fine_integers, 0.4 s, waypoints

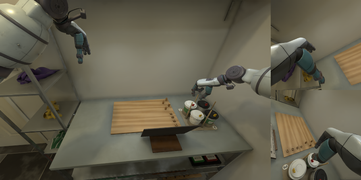R 681 -525 265, 7 5 -100, 77 64 9, 14, tips 21 33 153, 23 81 154, 9 55 87. L 743 197 562, 0 0 -100, -100 0 0, 119, tips 22 14 152, 30 -130 154, 6 -130 154. Base. Camera 137 -10 748, 81 -10 -58, -12 -99 0
68057,-52492,26495,13139,27999,1120,1433,2092,3335,15302,2305,8088,15441,889,5528,8694,74311,19668,56163,-22205,22215,43,11900,2154,1362,15192,2991,-12959,15360,582,-13011,15448,0,0,0

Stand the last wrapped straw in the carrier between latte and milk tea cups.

60235,-55227,29450,13126,28084,1122,4088,2088,1414,15301,2109,9956,15448,838,5555,9113,74287,19605,56131,-22199,22206,52,11900,2154,1362,15192,2991,-12958,15360,582,-13010,15448,10,-5,0
